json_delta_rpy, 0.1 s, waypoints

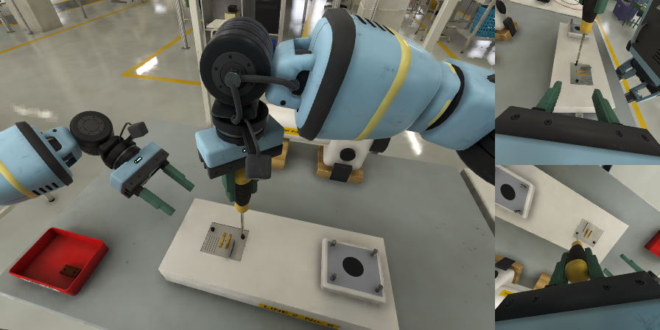R 409 43 227, 0 1 -100, -54 84 1, 29. L 446 182 137, -27 -81 -52, -95 31 1, 59. Base. Head 6 45. Camera 163 8 528, 71 7 -70, 10 -99 0

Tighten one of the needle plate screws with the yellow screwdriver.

{"right": {"position": {"x": 0.5, "y": -0.7, "z": 0.9}, "rotation": {"roll": -0.1, "pitch": 0.0, "yaw": 0.5}, "grip": 0.00}, "left": {"position": {"x": -0.7, "y": -0.7, "z": -0.4}, "rotation": {"roll": 0.4, "pitch": -0.4, "yaw": -0.6}}, "base": {"forward": 0.3, "left": -0.4, "turn_left": 0.0}}
